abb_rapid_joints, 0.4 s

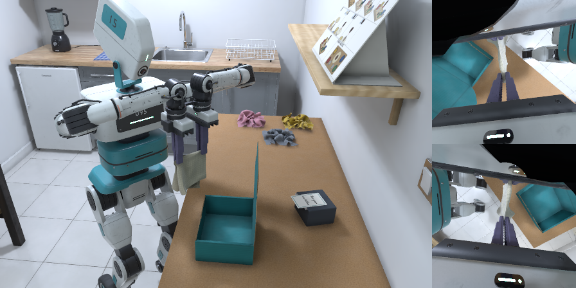R joints 114 11 -87 92 114 -97 -8, 384 12 1045, 0 -1 -100, 100 3 0, 4. L joints 116 35 -89 108 115 -98 -13, 380 120 1045, 0 0 -100, -100 -3 0, 10. Torso joints 311. Base. Camera 1302 -555 1673, -69 55 -47, 62 78 0
T_ROB_R: MoveAbsJ [113.7,10.8,-86.6,91.9,113.9,-97.1,-8.4], vmax, fine, tool0;
T_ROB_R: g_MoveTo 3.6;
T_ROB_L: MoveAbsJ [115.9,35.0,-88.7,108.4,115.5,-98.0,-12.8], vmax, fine, tool0;
T_ROB_L: g_MoveTo 10.2;
Set_torso [311.3];
Set_base [0.0,0.0,0.0];

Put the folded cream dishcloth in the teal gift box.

T_ROB_R: MoveAbsJ [113.7,11.0,-86.5,92.2,113.8,-97.0,-8.4], vmax, fine, tool0;
T_ROB_R: g_MoveTo 0.2;
T_ROB_L: MoveAbsJ [115.9,34.9,-88.8,108.3,115.5,-98.2,-12.8], vmax, fine, tool0;
T_ROB_L: g_MoveTo 5.9;
Set_base [11.6,1.2,8.3];
